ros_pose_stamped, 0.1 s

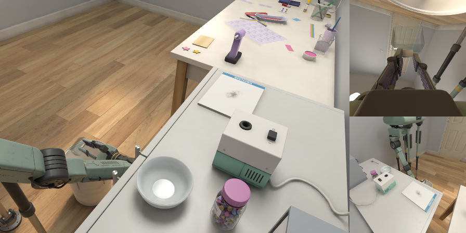R 99 453 395, -100 -2 -5, 4 -97 -24, 25. Camera 691 -31 1239, -28 69 -67, 88 46 10
pose: {position: {x: 0.0987, y: 0.4528, z: 0.3950}, orientation: {x: -0.719, y: -0.097, z: 0.684, w: 0.076}}
gripper: {position: 0.0248}

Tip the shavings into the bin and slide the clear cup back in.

pose: {position: {x: 0.1014, y: 0.4585, z: 0.3995}, orientation: {x: -0.722, y: -0.106, z: 0.678, w: 0.088}}
gripper: {position: 0.0000}
